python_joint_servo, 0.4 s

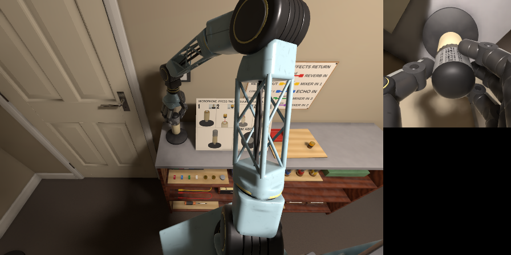R joints 26 29 36 106 -22 52 -85, 689 26 999, 0 0 -100, -26 96 0, 44, tips 0 -27 175, 30 22 176, 0 40 178, -30 22 176. Torso joints 471. Camera 16 176 1623, 65 -24 -72, -34 -94 0
arm.servo_j([0.448, 0.513, 0.634, 1.843, -0.381, 0.904, -1.475])
arm.gripper.move(0.044)
arm.move_thumb(0.000, -0.027, 0.175)
arm.move_index(0.030, 0.022, 0.176)
arm.move_middle(0.000, 0.040, 0.178)
arm.move_ring(-0.030, 0.022, 0.176)
torso.move(0.471)

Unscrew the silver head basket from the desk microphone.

arm.servo_j([0.566, 0.576, 0.813, 1.835, -0.512, 0.948, -2.149])
arm.gripper.move(0.029)
arm.move_thumb(0.000, -0.013, 0.170)
arm.move_index(0.030, 0.020, 0.176)
arm.move_middle(0.000, 0.023, 0.175)
arm.move_ring(-0.030, 0.018, 0.175)
